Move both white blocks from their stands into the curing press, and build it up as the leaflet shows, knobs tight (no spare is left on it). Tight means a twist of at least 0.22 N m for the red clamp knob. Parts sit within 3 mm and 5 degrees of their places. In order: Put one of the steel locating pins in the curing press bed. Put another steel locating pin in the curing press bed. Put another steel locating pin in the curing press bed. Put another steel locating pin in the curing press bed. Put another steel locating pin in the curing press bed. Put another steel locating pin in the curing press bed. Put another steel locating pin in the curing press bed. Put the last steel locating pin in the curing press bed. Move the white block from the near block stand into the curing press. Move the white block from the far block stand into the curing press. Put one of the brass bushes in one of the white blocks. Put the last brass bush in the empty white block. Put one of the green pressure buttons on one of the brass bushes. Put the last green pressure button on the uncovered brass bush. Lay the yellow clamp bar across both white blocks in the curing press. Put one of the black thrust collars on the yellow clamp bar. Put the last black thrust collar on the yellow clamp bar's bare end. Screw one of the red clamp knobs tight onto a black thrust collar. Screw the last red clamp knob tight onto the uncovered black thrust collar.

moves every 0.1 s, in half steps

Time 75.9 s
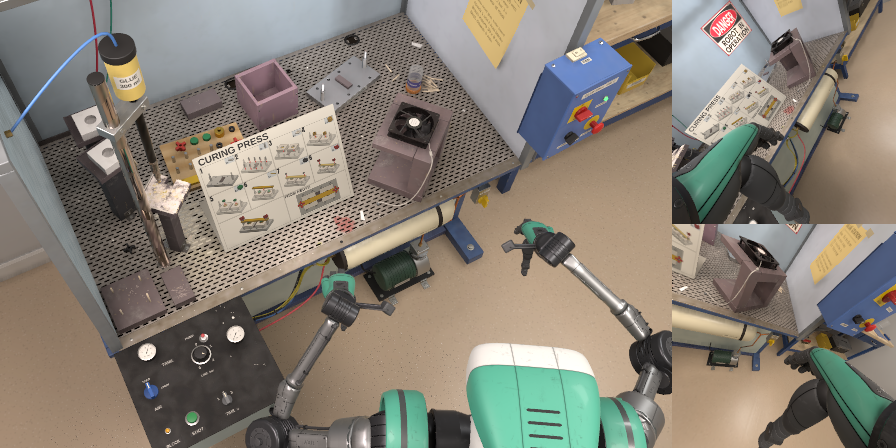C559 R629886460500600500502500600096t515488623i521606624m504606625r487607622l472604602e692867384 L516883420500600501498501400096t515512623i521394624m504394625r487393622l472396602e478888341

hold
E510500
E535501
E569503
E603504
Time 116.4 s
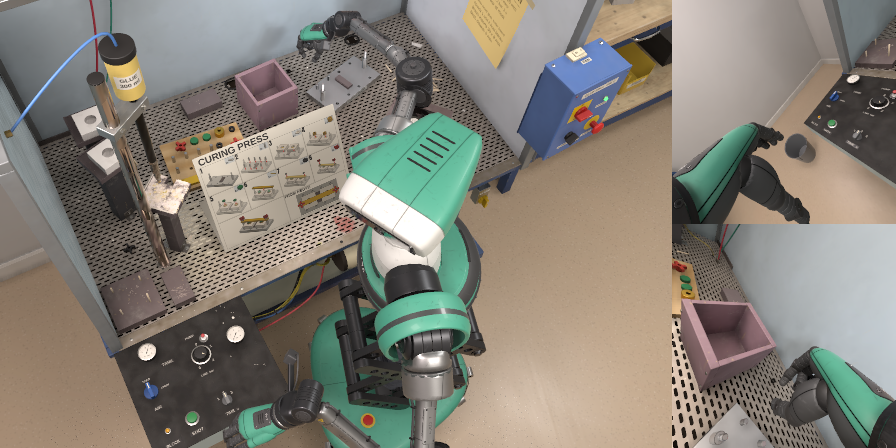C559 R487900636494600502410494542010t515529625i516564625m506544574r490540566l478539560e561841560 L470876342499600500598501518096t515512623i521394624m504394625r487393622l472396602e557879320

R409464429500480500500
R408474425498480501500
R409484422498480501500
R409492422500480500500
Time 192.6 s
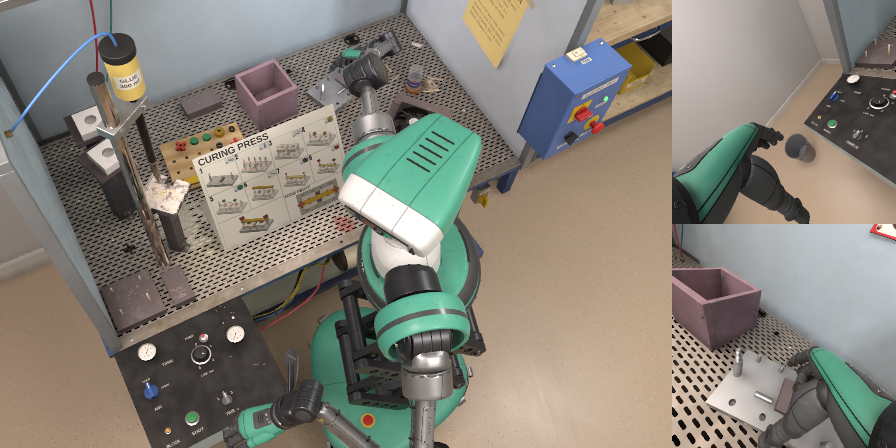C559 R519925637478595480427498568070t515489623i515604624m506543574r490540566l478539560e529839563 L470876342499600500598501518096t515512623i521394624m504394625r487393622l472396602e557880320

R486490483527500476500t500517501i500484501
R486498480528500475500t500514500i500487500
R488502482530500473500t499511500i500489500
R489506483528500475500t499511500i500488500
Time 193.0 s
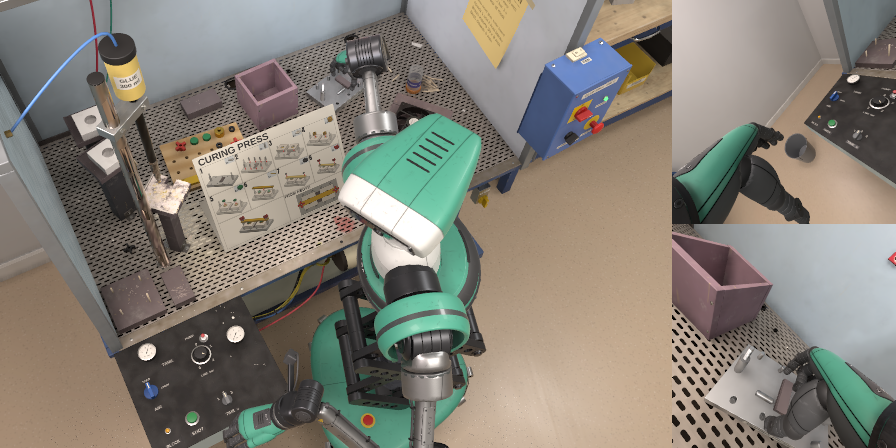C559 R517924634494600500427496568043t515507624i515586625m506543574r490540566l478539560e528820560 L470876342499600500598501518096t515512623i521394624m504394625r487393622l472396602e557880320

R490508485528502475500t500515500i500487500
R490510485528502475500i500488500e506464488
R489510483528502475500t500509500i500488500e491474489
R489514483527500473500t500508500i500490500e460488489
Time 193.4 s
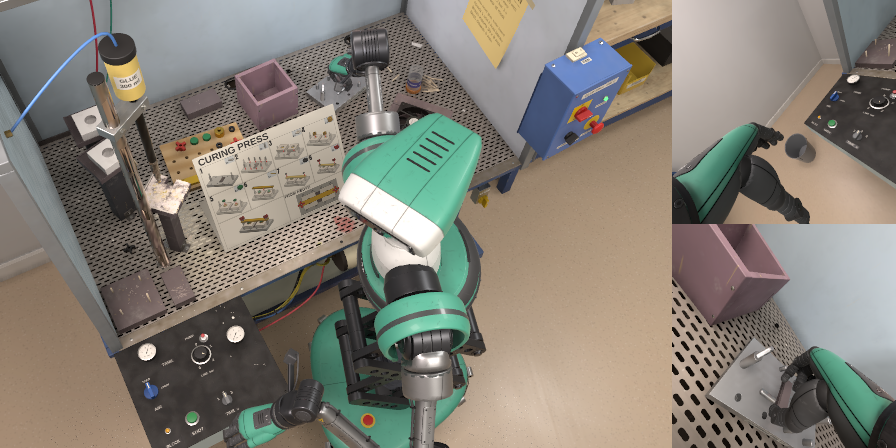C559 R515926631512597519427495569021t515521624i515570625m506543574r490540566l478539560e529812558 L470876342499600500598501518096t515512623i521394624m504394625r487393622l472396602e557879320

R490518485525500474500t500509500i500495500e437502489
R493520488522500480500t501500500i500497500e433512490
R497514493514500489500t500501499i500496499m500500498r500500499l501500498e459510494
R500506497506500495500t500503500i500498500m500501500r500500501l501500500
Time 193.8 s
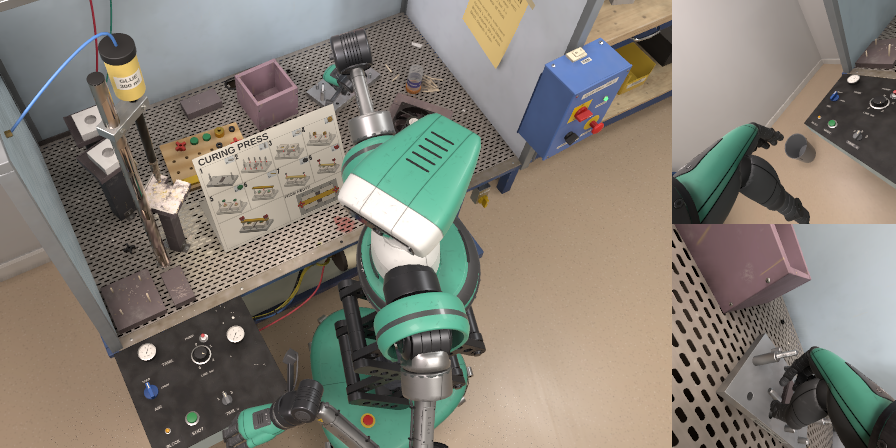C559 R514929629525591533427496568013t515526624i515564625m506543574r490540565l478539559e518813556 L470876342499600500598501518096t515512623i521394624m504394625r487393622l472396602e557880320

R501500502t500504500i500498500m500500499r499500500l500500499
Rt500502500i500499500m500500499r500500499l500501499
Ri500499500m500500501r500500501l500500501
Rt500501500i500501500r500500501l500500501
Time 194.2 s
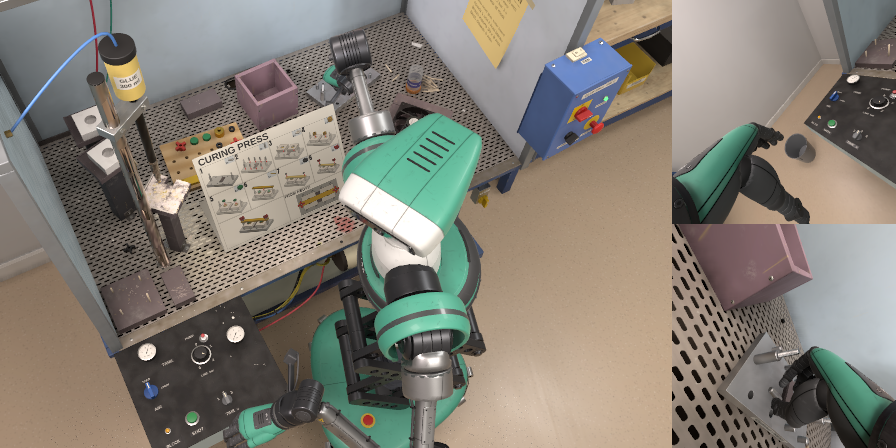C559 R515929629526591533427496568008t515530624i515562625m506543573r490540565l479539558e517814556 L470876342499600500598501518096t515512623i521394624m504394625r487393622l472396602e557880320

hold
R500502500
R500508500
R500514500
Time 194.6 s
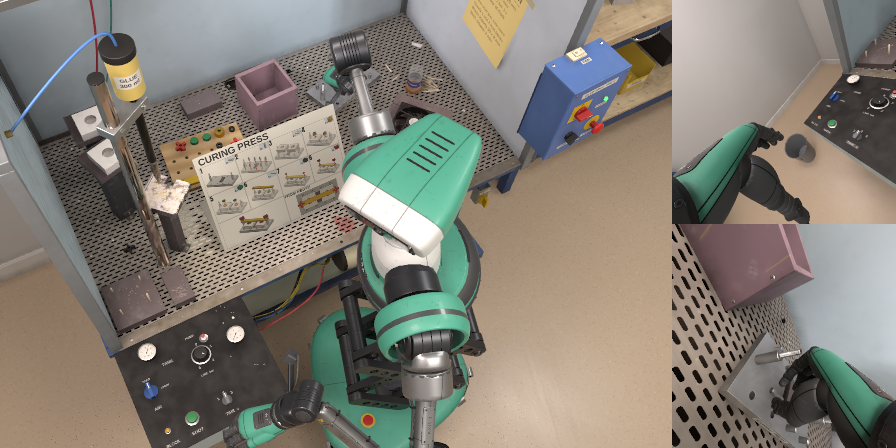C559 R514930629526591533427496568008t515530624i515563625m506544574r490540566l478539560e517814556 L470876342499600500598501518096t515512623i521394624m504394625r487393622l472396602e557880320

R500514500
R500512500
R500508500
hold
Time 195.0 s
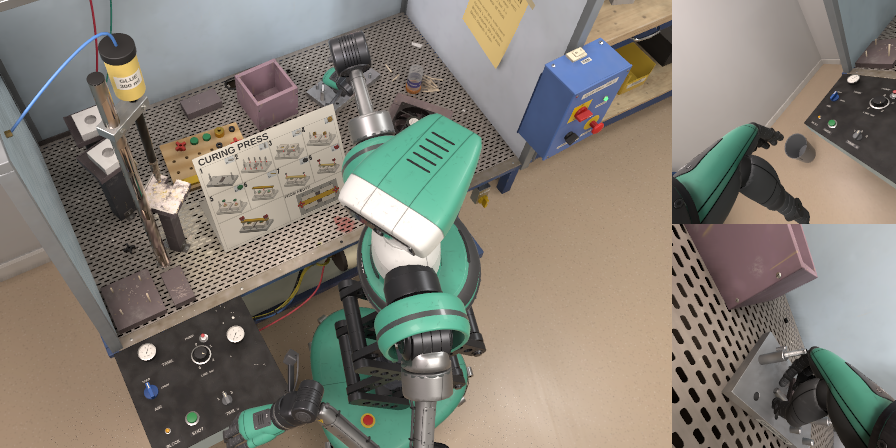C559 R514932629526591534427495568008t514530624i515563625m506544574r490540566l478539560e517816557 L470876342499600500598501518096t515512623i521394624m504394625r487393622l472396602e557880320

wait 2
Rt501504500i500495500
hold
Ri501495500
Rt501505500i501495500
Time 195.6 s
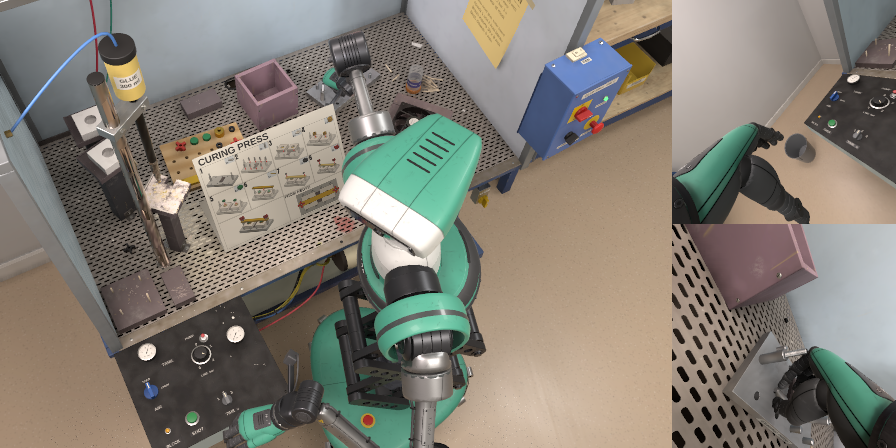C559 R514932629526591533427496568005t514532624i516559625m506544574r490540566l478539560e517816557 L470876342499600500598501518096t515512623i521394624m504394625r487393622l472396602e557880320

Rt501505500i501495500
Rt501506500i500495500
Rt501507500i500495500
Rt501508499i500499500
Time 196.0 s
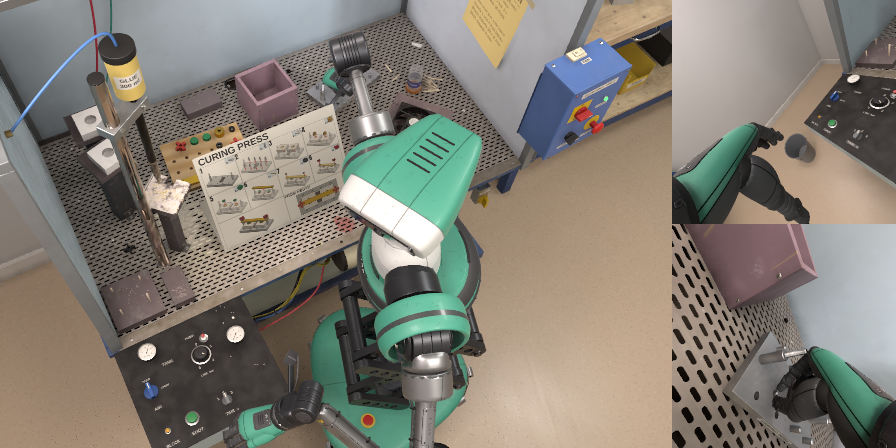C559 R514932629526591533427496568001t514533626i516554626m506544574r490540566l478539560e517816557 L470876342499600500598501518096t515512623i521394624m504394625r487393622l472396602e557880320

Rt502507498i501496498
Rt502511496i502491496m500500498r500500498l501500498
Rt503514495i502487495m500500497r500500497
Ri502489496m500500497r500500497l501501497
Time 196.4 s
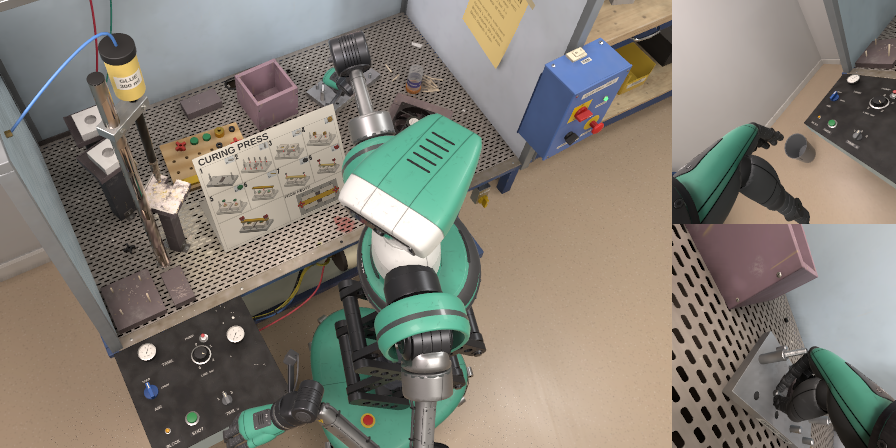C559 R514932629526591533427496568000t513535625i517553625m506544572r490540564l479539558e517816557 L470876342499600500598501518096t515512623i521394624m504394625r487393622l472396602e557880320

R501504502m500500497r500500497
R501500502497500503500m500500497r500500497l501500498
R503496503491500508500m500500497r500500497l500500498
R503492507484500515500
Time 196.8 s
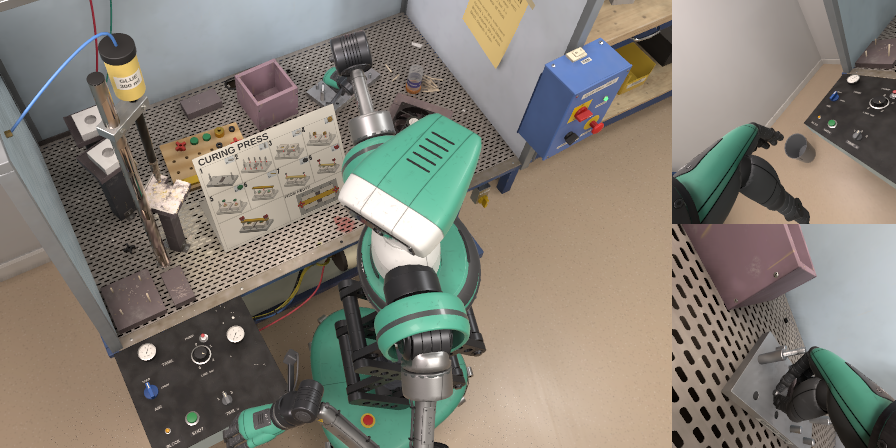C559 R514932629525591532427496568000t514535624i517553625m506544569r490540561l479540556e519815557 L470876342499600500598501518096t515512623i521394624m504394625r487393622l472396602e557880320

R506490508476498522500t503507498i500494498m500500497r500500497l500500498
R509492508472498525500t502503499m500500497r500501498l500501498
R510492510471498528500
R509492508471500528500m500501499r500502499
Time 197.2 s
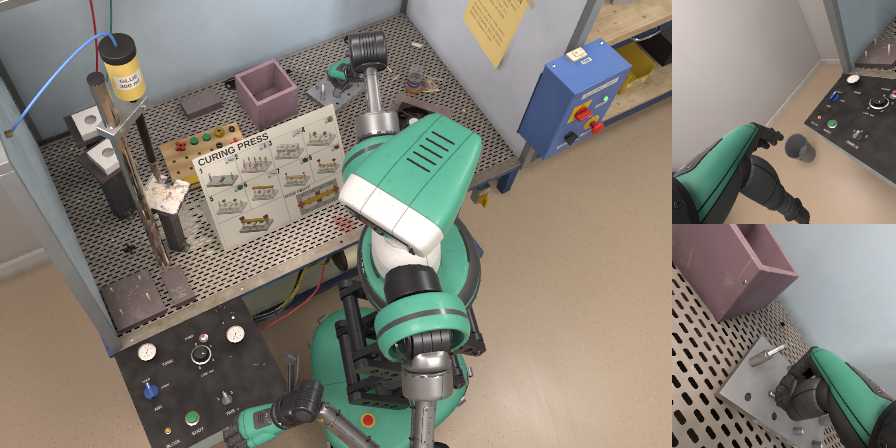C559 R515930631507599515427495568000t514539623i517550624m506544565r490541558l479541553e529816559 L470876342499600500598501518096t515512623i521394624m504394625r487393622l472396602e557880320

R508494507470498527500t502505498i501495498m500501499
R507494505474498521500t502507498i501494498m500501499r499501499l500501499
Rt502508498i501493497m500500499r499501498
Rt502509498i501492497m500500499l500501499
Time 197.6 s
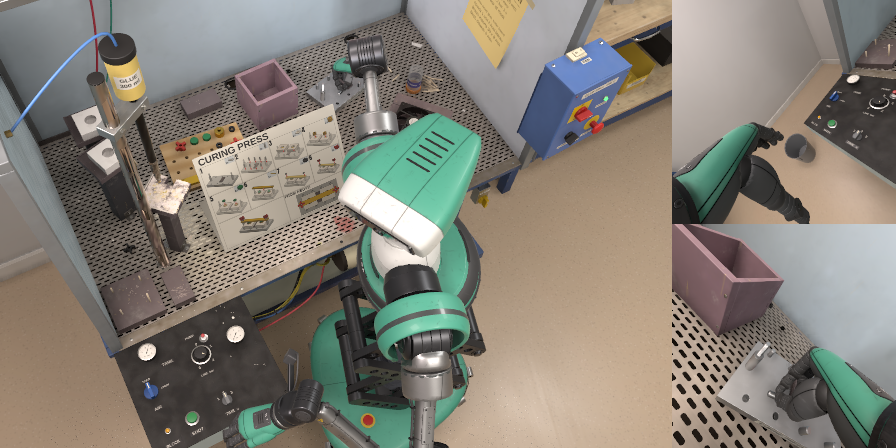C559 R516929631493600498427496568000t514539623i517549625m506545564r490542557l478542552e529822561 L470876342499600500598501518096t515512623i521394624m504394625r487393622l472396602e557880320

Rt502509497m500500499l500500499
R500496500t502503499i500498499m500501498r500501498l500500499
R500488500t502501500i500499500m500500501r500500501l501499501
R500482500m500499503r500499503l501499502
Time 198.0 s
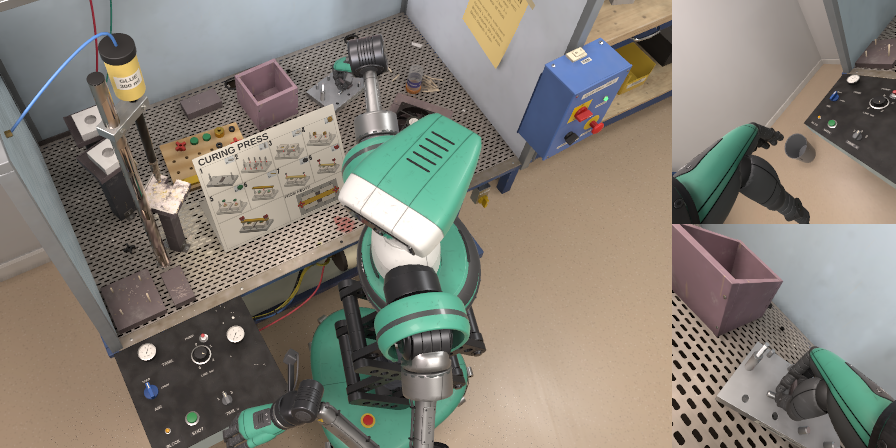C559 R516928631493600499427496568000t513539624i517551625m506545563r490543556l478542551e529821561 L470876342499600500598501518096t515512623i521394624m504394625r487393622l472396602e557880320

R500486500t502502499m500499504l501499503
Rm500499503r500499502
Ri501497499r500500502
Rm500500501
Rr500500501
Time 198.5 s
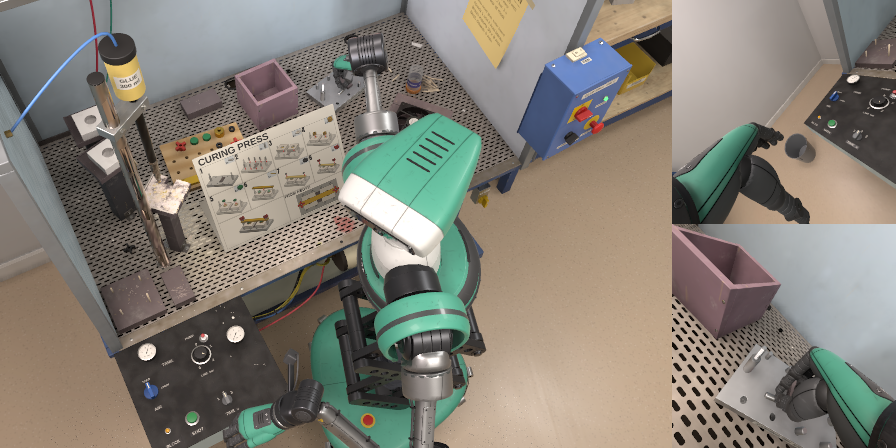C559 R516926631493600499427496568000t514539623i517550625m506544567r490542560l479541554e529820560 L470876342499600500598501518096t515512623i521394624m504394625r487393622l472396602e557880320

Rt501500501i499503501m500500501
Rt501487503i498519504m500500502l501500501
Rt500473504i497535503m500500504r500500502
Rt501459500i499545498m500500505r500498503l500500502
Rt501465497m500500505r500498504l500500503
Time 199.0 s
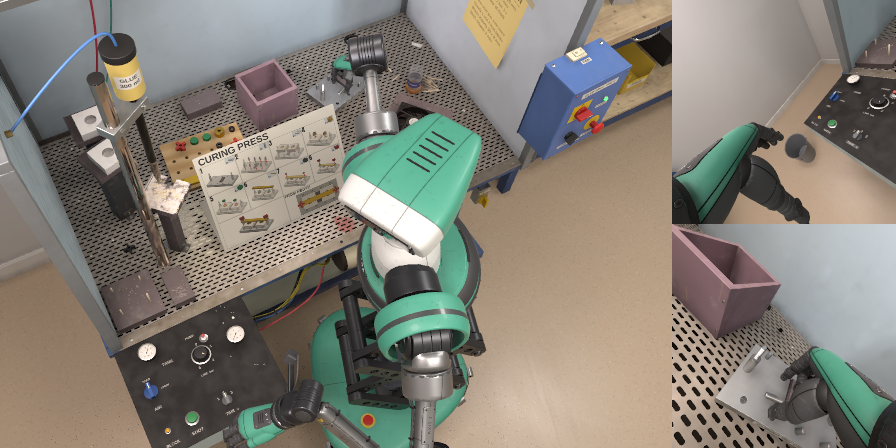C559 R516926631493600499427496568037t514512627i515584629m506544572r490541562l479541555e529820560 L470876342499600500598501518096t515512623i521394624m504394625r487393622l472396602e557880320

Rt501476496m500500502l500500502
Rt500488497i500512497m500500501r500500502l500500502
Ri500510497
Rt500501500i500503499r500501501l500499502
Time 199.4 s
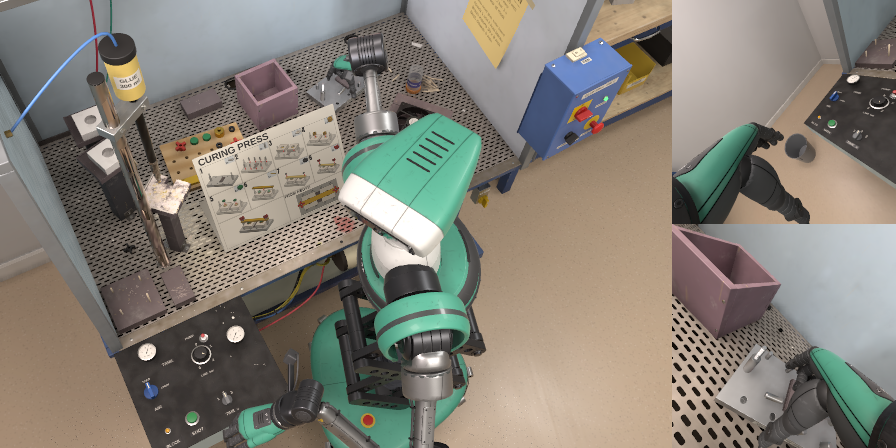C559 R516926631493600499427496568068t515489623i515600625m506544574r490540565l479540558e529820560 L470876342499600500598501518096t515512623i521394624m504394625r487393622l472396602e557880320

R499496498506496495500t500507501i500493500
R499494496514492486500t500512501i500488500
R499496496521488481500t500513499i500490498
R497502497525486480500t500512494i500490490
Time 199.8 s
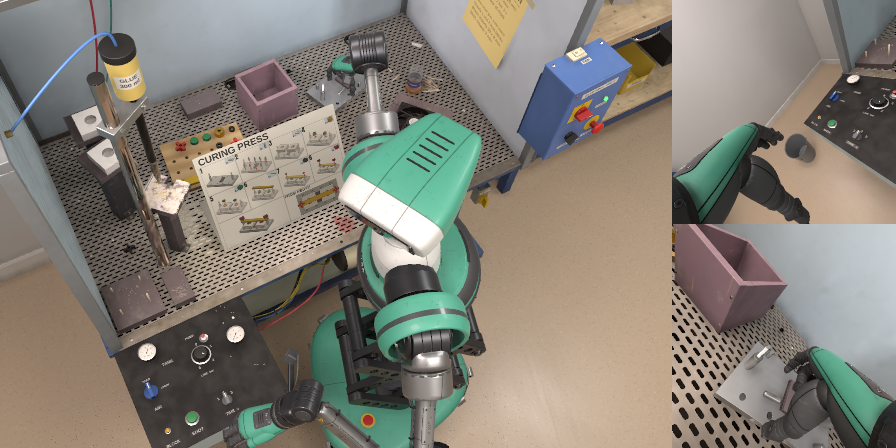C559 R516926631501600507423496564052t516500624i515590625m506544574r490540566l478539560e529816559 L470876342499600500598501518096t515512623i521394624m504394625r487393622l472396602e557880320

R497510497526486479500t500512487i501488482
R499516496525488477500t500511484i501490485
R499520496521488481500t501510488i501490492
R499520496516490485500t501512494i501490499
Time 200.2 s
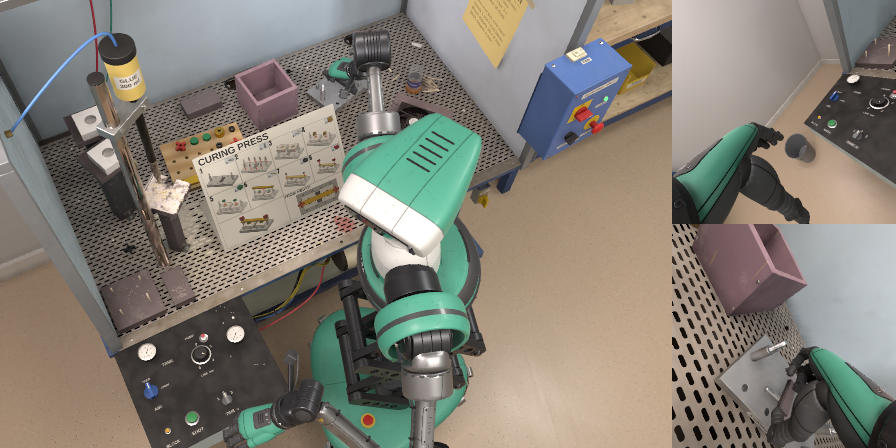C559 R516928631513596524417497556029t516516608i516576608m506544574r490540566l478539560e531814559 L470876342499600500598501518096t515512623i521394624m504394625r487393622l472396602e557880320

R500516497512494490500t501510498i501489500
R500508500t501510499i501495500
Rt500503500i500500499
Rt499497500i500498499m500500499r500500499l501500499
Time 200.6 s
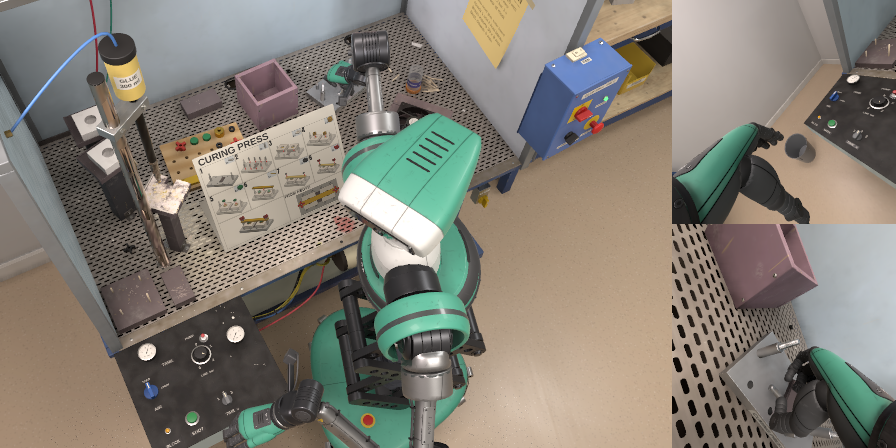C559 R516931631517594530416498554013t517527606i517567607m506544574r490540566l478539560e530815559 L470876342499600500598501518096t515512623i521394624m504394625r487393622l472396602e557880320

Rt500497500i500498500m499500500r500500501l501500500
Rt500502500m500500501r500500501
Rt501504500m500500501
Rt501504500
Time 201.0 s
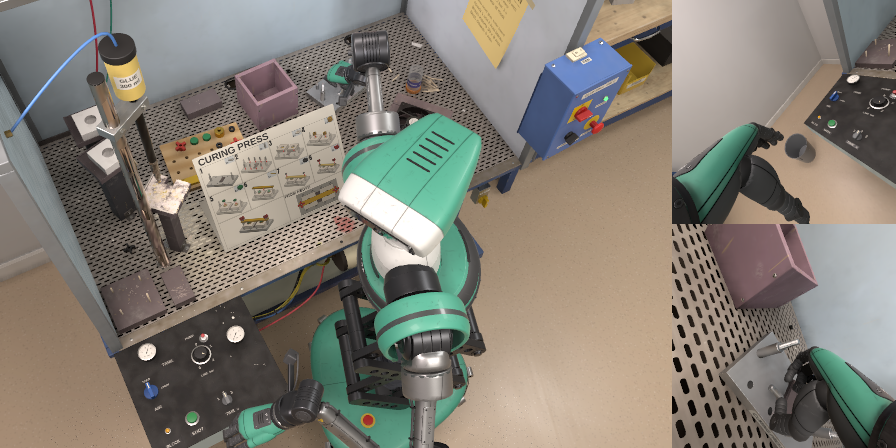C559 R516931631517594530416498554013t517527606i517565607m506544574r490540567l479539560e530815559 L470876342499600500598501518096t515512623i521394624m504394625r487393622l472396602e557880320

R500504500t500501499i500497499m500500499r500500499
R500512500500504500500t500501500i500499500m500500499
R499520498500508500500t500501500i500498500
R499522498t500499501i500501501m500500501
